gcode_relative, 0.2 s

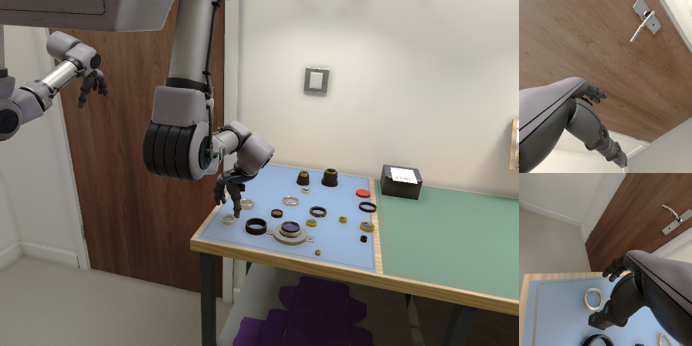R 250 -187 48, 1 0 -100, 64 76 0, 72, tips 15 3 124, 24 90 126, 5 90 126, -11 40 66, -27 38 59. L 419 354 271, 17 30 -94, -98 -2 -18, 96, tips 15 12 123, 26 -105 124, 5 -106 125, -16 -106 122, -40 -102 103. Base. Camera -592 -474 544, 89 21 -40, 25 -97 5

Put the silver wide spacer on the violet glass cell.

T1 G91 G1 X-0.2 Y1.9 Z-3.6 A0.0 B0.0 C0.0 S72.1
